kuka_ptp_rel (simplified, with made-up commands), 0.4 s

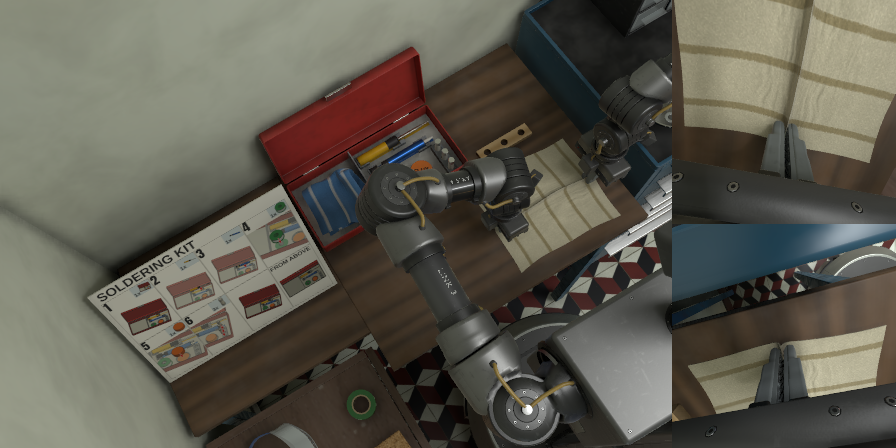R joints 105 28 -126 129 -56 -8 96, 398 -197 14, 1 7 -100, -100 2 -1, 3. L joints 97 4 -111 114 -65 -3 107, 403 25 14, 0 -7 -100, -100 2 0, 2. Torso joints 725. Base. Camera 76 415 1428, 35 -6 -94, -49 -86 -13

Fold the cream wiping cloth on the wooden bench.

R: GRIP(0.0)
L: GRIP(0.0)
